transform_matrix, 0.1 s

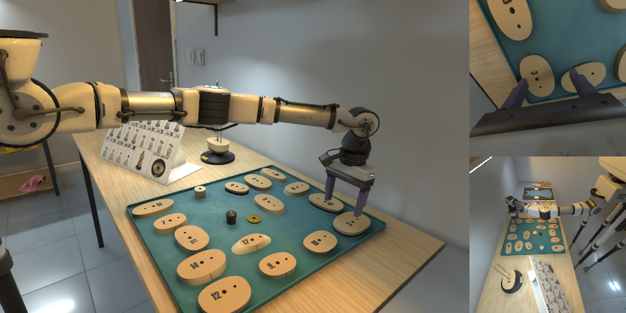R 882 -191 64, -5 0 -100, 4 100 0, 82. Base. Camera 280 -532 447, 54 76 -37, 82 -57 2
matrix: -0.998 0.043 -0.046 0.882 0.043 0.999 0.002 -0.191 0.046 0.000 -0.999 0.064; gripper: 0.082
base: 0.000 0.000 0.000

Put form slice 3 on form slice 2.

matrix: -1.000 -0.030 -0.009 0.885 -0.030 1.000 -0.001 -0.213 0.010 -0.001 -1.000 0.058
